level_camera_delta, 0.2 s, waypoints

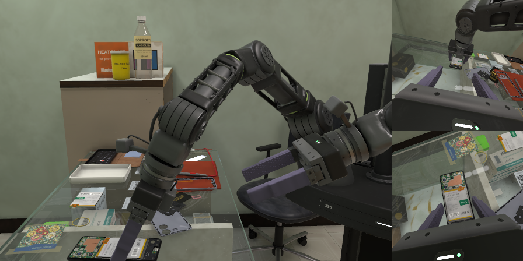R -134 351 536, -43 90 2, 5 0 100, 79. L 99 226 524, -91 42 4, 5 0 100, 83. Camera 367, 0 24 97, 100 0 0

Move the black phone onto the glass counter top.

R500498499500500500507 L500500500500500499500
